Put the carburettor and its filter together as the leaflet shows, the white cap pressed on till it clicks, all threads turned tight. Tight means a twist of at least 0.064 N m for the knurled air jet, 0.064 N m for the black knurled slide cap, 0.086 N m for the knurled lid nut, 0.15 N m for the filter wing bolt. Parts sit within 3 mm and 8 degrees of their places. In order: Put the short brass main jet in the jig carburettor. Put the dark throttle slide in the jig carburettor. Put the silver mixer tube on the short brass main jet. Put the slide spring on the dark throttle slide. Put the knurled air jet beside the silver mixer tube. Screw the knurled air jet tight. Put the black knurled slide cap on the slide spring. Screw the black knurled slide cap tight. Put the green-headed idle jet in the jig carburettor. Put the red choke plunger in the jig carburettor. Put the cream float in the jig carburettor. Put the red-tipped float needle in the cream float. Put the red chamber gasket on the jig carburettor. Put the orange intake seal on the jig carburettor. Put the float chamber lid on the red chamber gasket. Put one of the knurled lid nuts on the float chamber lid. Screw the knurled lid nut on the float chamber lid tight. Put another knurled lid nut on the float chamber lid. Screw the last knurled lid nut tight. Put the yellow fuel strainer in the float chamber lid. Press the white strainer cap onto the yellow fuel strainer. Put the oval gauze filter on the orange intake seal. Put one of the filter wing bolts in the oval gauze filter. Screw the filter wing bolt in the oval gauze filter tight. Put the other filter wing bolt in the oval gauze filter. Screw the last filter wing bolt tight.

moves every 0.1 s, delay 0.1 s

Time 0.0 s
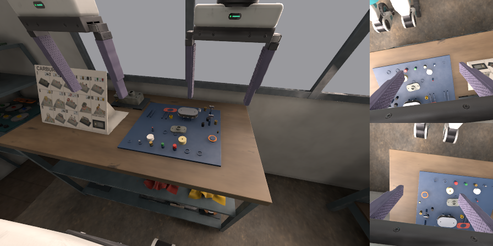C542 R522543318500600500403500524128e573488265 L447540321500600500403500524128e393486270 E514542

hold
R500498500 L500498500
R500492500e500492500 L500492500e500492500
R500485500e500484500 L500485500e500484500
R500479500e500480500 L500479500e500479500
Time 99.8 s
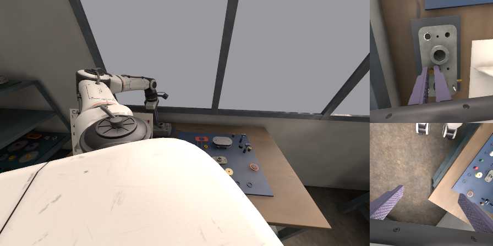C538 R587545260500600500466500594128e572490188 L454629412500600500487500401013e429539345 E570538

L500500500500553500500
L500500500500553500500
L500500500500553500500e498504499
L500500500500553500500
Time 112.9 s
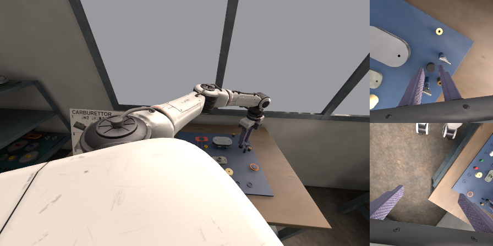C538 R587545260500600500466500594128e572490188 L585635374500600500585500553034e517551347 E570538

L500506500e502499499
L499512499
L500515499
L500516499
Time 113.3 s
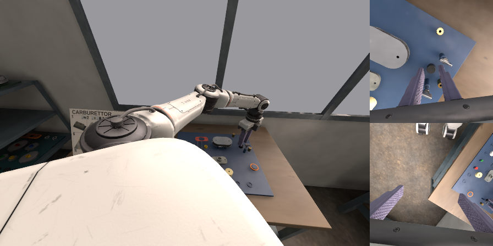C538 R587545260500600500466500594128e572490188 L585638374500600500585500553034e518551347 E570538

L500513499
L500509500
hold
L500501500
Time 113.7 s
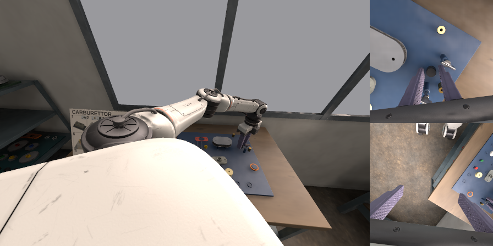C538 R587545260500600500466500594128e572490188 L585643374500600500585500553034e519554345 E570538

L500500500500500500467
hold
hold
hold
hold
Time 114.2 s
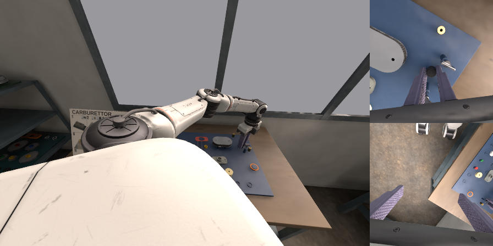C538 R587545260500600500466500594128e572490188 L585643374500600500585500553022e519554345 E570538

hold
L499494500500499500500
L498485501500498500500
L489474504500494500500
L479467506500489500500
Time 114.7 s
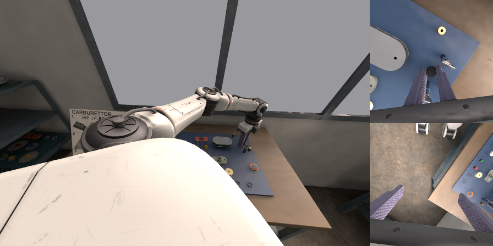C538 R587545260500600500466500594128e572490188 L585640374500600500584500554022e518553347 E570538

L468466510499485500500
L459469513499482500500e455481520
L454474515499481500500e452483517
L452478515499481501500
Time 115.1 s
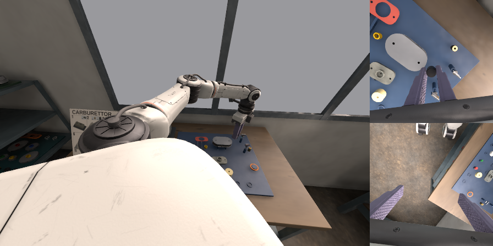C538 R587545260500600500466500594128e572490188 L572626379501600501570499571022e501545356 E570538

L452481515499481501500
L451483515500481501500
L450485515500481500500
L450487516499481500500
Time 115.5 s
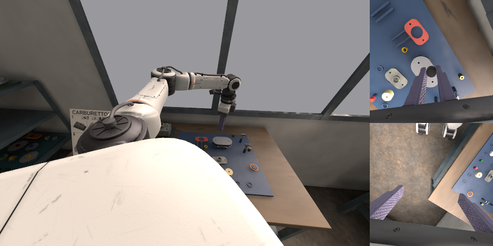C538 R587545260500600500466500594128e572490188 L550617386500600501546499589022e479541360 E570538

L449489517499481501500
L449491516500481501500
L449493516500481501500
L449494517500482500500
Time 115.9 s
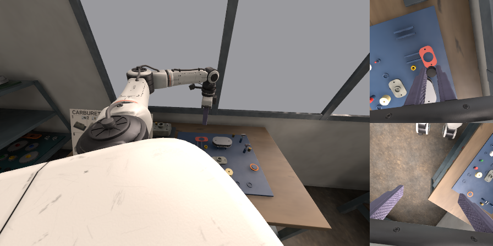C538 R587545260500600500466500594128e572490188 L527612393500600500518500598022e460541359 E570538

L448497517500482500500
L448499516500482501500
L449501516500482501500e473505488
Re498499500 L449504517500482500500e476506488
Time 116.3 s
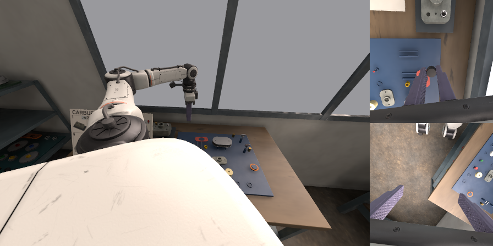C538 R587545260500600500466500594128e572490188 L504610400500600500490500599022e445541354 E570538

L449508517500481500500e479503489
L452514515500481500500e483502490
L460523513500484501500
L470528510500487501500
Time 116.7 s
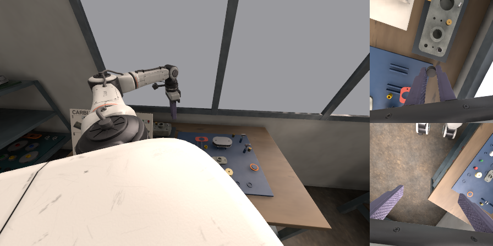C538 R587545260500600500466500594128e572490188 L482614408501600500461501592022e435543349 E570538

L483525505501491501500
L494517502501496500500
L500508500
L501503500
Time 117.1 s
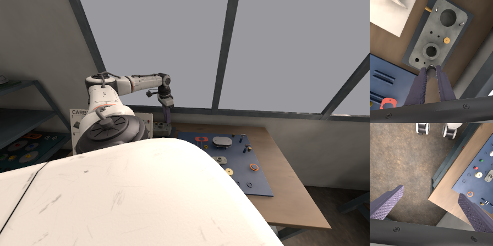C538 R587545260500600500466500594128e572490188 L473624411500600500449500586022e434543348 E570538

hold
hold
hold
L500502500
L500504500
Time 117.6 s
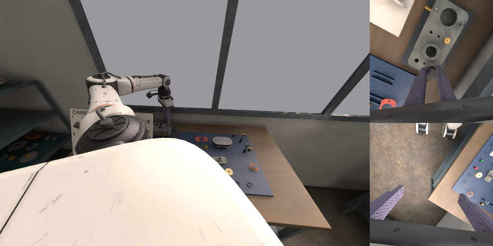C538 R587545260500600500466500594128e572490188 L473625411500600500449500586022e434543348 E570538

L500505500
L500505500
L500505500
L500506500
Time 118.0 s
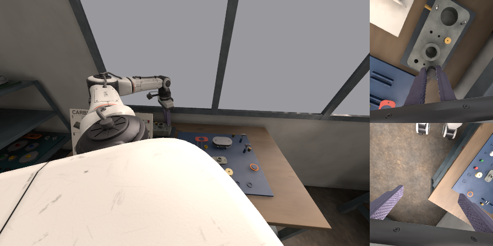C538 R587545260500600500466500594128e572490188 L473627411500600500449500586022e434543349 E570538

L500507500
L500509500
hold
hold
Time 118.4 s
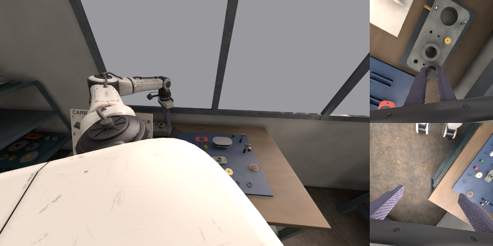C538 R587545260500600500466500594128e572490188 L473627411500600501449499586022e434543349 E570538

L500502500
L500495500
L500490500
L500486500
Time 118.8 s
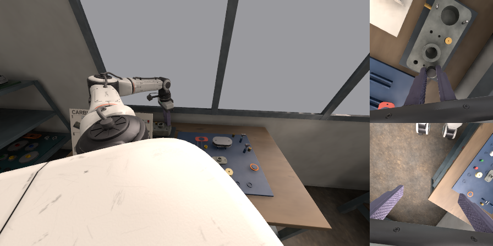C538 R587545260500600500466500594128e572490187 L473629410500600500449500586022e434543348 E570538

L500485500
L500492499
hold
L500502501
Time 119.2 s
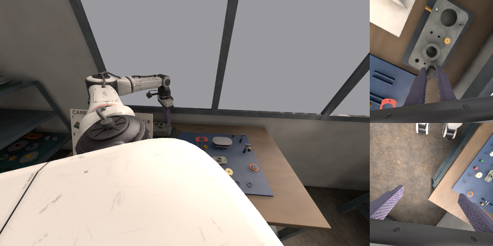C538 R587545260500600500466500594128e572490188 L473624411500600500449500586022e434543349 E570538

hold
hold
hold
hold
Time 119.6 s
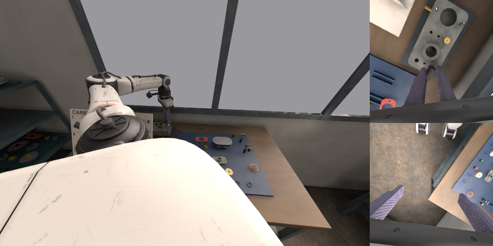C538 R587545260500600500466500594128e572490188 L473625411500600500449500586022e434543348 E570538

L500502500
L500505500
L500505500
L500504500
L500505500
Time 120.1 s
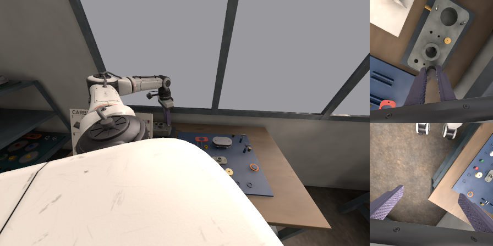C538 R587545260500600500466500594128e572490188 L473626411500600500449500586022e434543349 E570538

L500505500
L500505500
L500504500
L500502500
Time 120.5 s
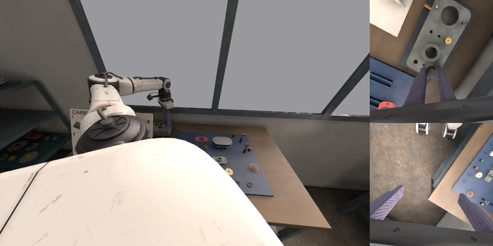C538 R587545260500600500466500594128e572490188 L473629411500600500449500586022e435543349 E570538

hold
hold
L500501500500518500500
L500501500500535500500e500503500
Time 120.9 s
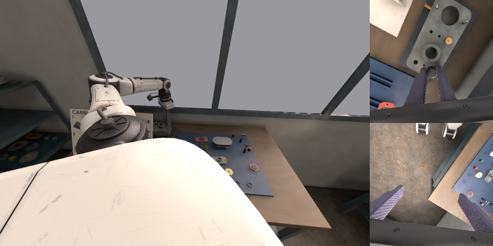C538 R587545260500600500466500594128e572490188 L473629411500600500452500588022e435543349 E570538

L500501500500541500500
L500500500500542500500
L500500500500542500500
L500500500500538500510
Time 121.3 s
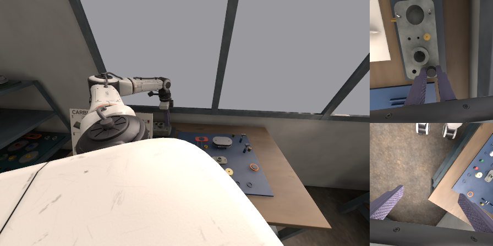C538 R587545260500600500466500594128e572490188 L473629411500600500513500599022e435543349 E570538

L500500500500524500504
L500500500500505500500
L500500500500478500500e501503501
L501500500500456500500
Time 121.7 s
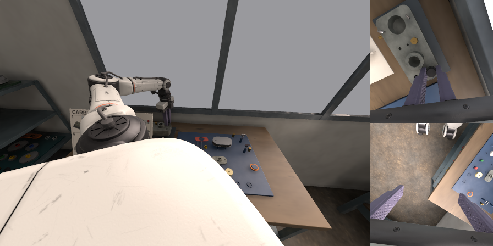C538 R587545260500600500466500594128e572490188 L473629411500600500535500594026e435543349 E570538

L500500500500448500500
L500500500500447500500
L500500500500447500500e500502499
L500500500500447500500
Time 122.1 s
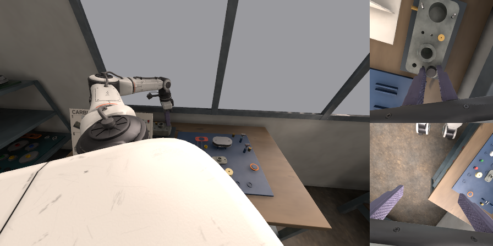C538 R587545260500600500466500594128e571490188 L473629411500600500458500591026e435543349 E570538

L500500500500446500500
L500500500500450500500
L500500500500470500500
L500500500500490500500
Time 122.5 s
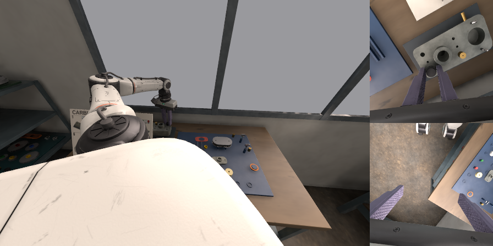C538 R587545260500600500466500594128e572490188 L473629411500600500408500538026e435543349 E570538

hold
L500500500500500500474
hold
hold
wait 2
